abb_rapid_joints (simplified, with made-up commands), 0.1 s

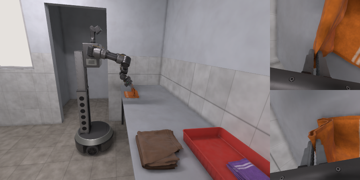R joints 79 8 -125 99 -54 -59 88, 553 -98 138, 68 0 -73, -73 0 -68, 6. L joints 78 9 -125 99 -53 -59 87, 554 103 139, 68 1 -73, -73 0 -68, 7. Torso joints 910. Base. Camera 310 -1749 638, 16 94 -30, 99 -15 4
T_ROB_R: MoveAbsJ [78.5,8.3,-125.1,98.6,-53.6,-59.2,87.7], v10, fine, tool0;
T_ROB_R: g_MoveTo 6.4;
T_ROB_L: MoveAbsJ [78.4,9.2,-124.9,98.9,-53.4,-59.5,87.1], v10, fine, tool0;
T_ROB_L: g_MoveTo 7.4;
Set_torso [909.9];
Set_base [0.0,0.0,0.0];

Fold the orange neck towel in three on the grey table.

T_ROB_R: MoveAbsJ [79.2,8.6,-124.8,98.6,-53.3,-58.0,87.1], v30, fine, tool0;
T_ROB_R: g_MoveTo 3.8;
T_ROB_L: MoveAbsJ [79.0,9.3,-124.3,98.7,-53.9,-58.3,86.8], v30, fine, tool0;
T_ROB_L: g_MoveTo 4.9;
